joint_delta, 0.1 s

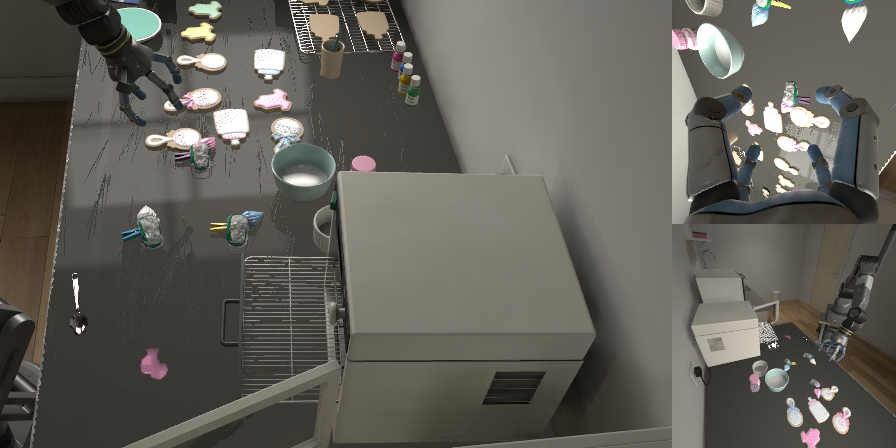R joints -1 44 96 -44 27 -52, 512 -63 192, 33 -31 -89, 3 95 -32, 90, tips 0 -52 124, 51 0 123, 0 51 123, -51 0 123. Torso joints 299. Camera -239 -932 1102, 58 36 -73, 60 -80 8

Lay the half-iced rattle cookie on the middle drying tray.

R455603413350514678501t500500500i501500500m500501500r499500500
